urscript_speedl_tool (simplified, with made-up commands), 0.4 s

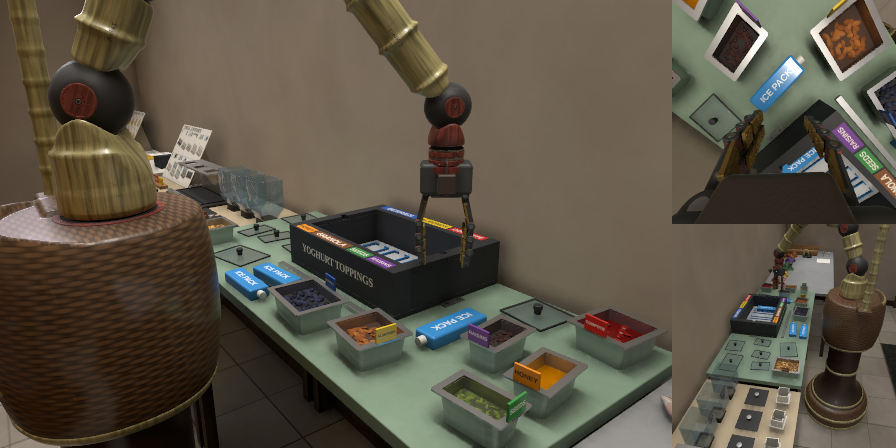R 195 348 922, 0 100 0, -99 0 15, 66. Base. Camera 491, -1 29 96, 100 3 0

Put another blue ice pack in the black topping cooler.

speedl(in_tool([0.085, -0.036, 0.083, 0.00, 0.00, 1.38]), a=5)
rq_move(127)
set_base([0.000, 0.000, 0.000])
